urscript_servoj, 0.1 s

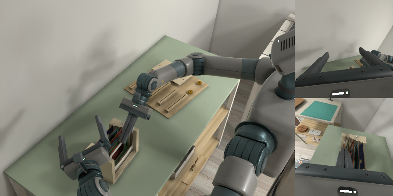R joints 69 8 -74 95 -101 59 -14, 542 243 176, -4 71 -70, 100 7 1, 2. L joints -12 68 34 117 -63 41 -9, 570 437 408, 77 -63 -11, -54 -74 41, 128. Torso joints 721. Base. Camera 32 896 1223, 38 -61 -70, -83 -55 4
servoj([1.1984, 0.1334, -1.2898, 1.6608, -1.7652, 1.0346, -0.2447]) # right
rq_move(252) # right
servoj([-0.2174, 1.1941, 0.5937, 2.0378, -1.1073, 0.7103, -0.1625]) # left
rq_move(0) # left
set_torso([0.721])
set_base([0.000, 0.000, 0.0000])

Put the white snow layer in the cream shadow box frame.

servoj([1.1786, 0.1342, -1.3021, 1.6506, -1.7762, 1.0227, -0.2616]) # right
rq_move(255) # right
set_base([0.000, 0.000, 0.0001])
